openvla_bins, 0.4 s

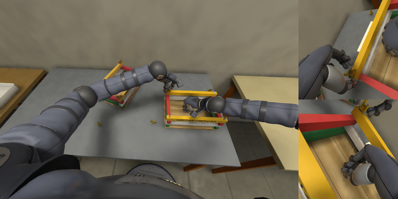R 224 67 691, -1 58 81, -47 -72 51, 0, tips 14 43 123, 23 49 125, 6 50 125, -10 43 56, -22 42 51. L 111 -60 662, -1 59 81, -65 61 -45, 32, tips 15 -23 124, 24 -71 126, 7 -70 125, -10 -41 63, -22 -40 55. Base. Camera 625, 0 -59 -81

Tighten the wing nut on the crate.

128 128 128 128 128 128 1 128 128 128 128 128 128 128 128 128 128 128 128 128 128 128 130 122 128 129 130 127 88 128 128 128 128 128 128 128 128 128 128 129 130 128 128 131 128 128 128
